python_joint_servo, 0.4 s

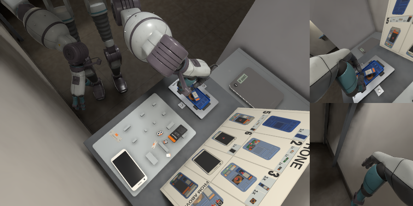R joints -11 12 -29 105 -37 -67 78, 337 -121 573, 0 1 -100, 82 -57 0, 119, tips 21 -14 152, 30 130 154, 6 130 155. L joints 27 -3 -2 104 -44 -115 81, 607 299 878, 8 0 -100, 14 -99 1, 3, tips 24 -41 134, 27 -73 135, 9 -56 79. Torso joints 549. Base. Camera 832 25 1482, -33 19 -93, 38 92 5
right.servo_j([-0.200, 0.217, -0.506, 1.829, -0.653, -1.162, 1.353])
right.gripper.move(0.119)
right.move_thumb(0.021, -0.014, 0.152)
right.move_index(0.030, 0.130, 0.154)
right.move_middle(0.006, 0.130, 0.155)
left.servo_j([0.474, -0.044, -0.026, 1.815, -0.761, -2.013, 1.414])
left.gripper.move(0.003)
left.move_thumb(0.024, -0.041, 0.134)
left.move_index(0.027, -0.073, 0.135)
left.move_middle(0.009, -0.056, 0.079)
torso.move(0.549)
base.move(0.000, 0.000, 0.000)

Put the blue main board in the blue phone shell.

left.servo_j([0.534, -0.194, 0.139, 1.730, -0.985, -2.012, 1.516])
left.gripper.move(0.000)
left.move_thumb(0.025, -0.050, 0.130)
left.move_index(0.029, -0.065, 0.131)
left.move_middle(0.009, -0.055, 0.080)
